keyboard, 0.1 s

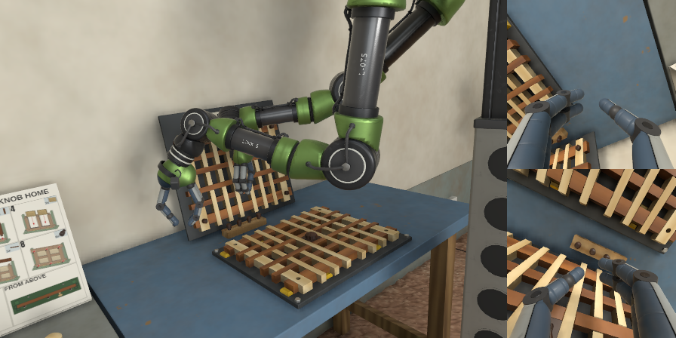R -51 357 1131, 0 100 0, -38 0 -93, 20, tips 0 -19 145, 12 18 146, -12 18 146. L -200 332 839, 0 100 0, -100 0 -5, 21, tips 0 20 145, 12 -19 147, -12 -19 146. Base. Camera 494, -2 25 97, 100 8 0

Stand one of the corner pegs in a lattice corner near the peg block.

R> f10 L> f11 x1
